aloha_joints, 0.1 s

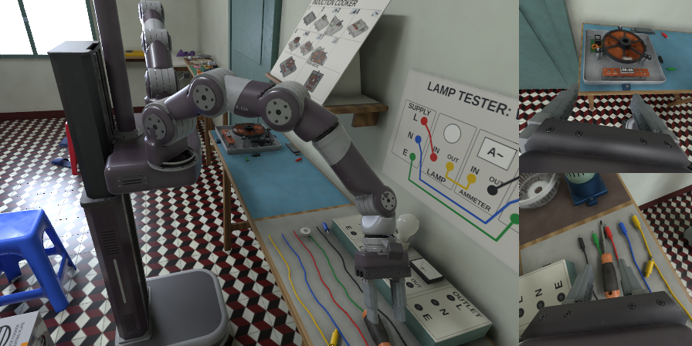R joints 41 57 23 56 122 -39 106, 421 -655 74, -12 -60 -79, -98 21 -1, 46. L joints 92 42 4 120 67 53 16, 215 504 142, 74 -13 -66, -19 -98 -2, 94. Torso joints 734. Base. Camera 36 -946 603, 29 82 -49, 95 -31 5
[1.603, 0.727, 0.069, 2.095, 1.171, 0.930, 0.287, 1.00, 0.709, 0.986, 0.399, 0.982, 2.132, -0.682, 1.855, 0.49, 0.734, 0.000, 0.000, 0.000]

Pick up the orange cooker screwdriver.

[1.603, 0.727, 0.068, 2.095, 1.171, 0.930, 0.287, 1.00, 0.708, 0.987, 0.398, 0.981, 2.132, -0.683, 1.856, 0.49, 0.734, 0.000, 0.000, 0.000]
